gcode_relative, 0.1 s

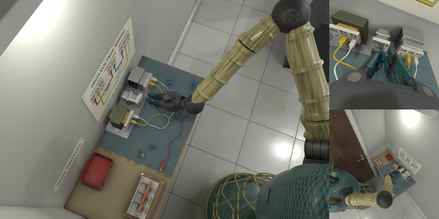R 793 -250 93, 86 -2 -51, -2 -100 -1, 13. Camera 594 211 1229, 10 -36 -93, -94 -35 3

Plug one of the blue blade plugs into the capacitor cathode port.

G91 G1 X2.7 Y-0.1 Z-3.2 A0.2 B-0.1 C-0.2 S0.0
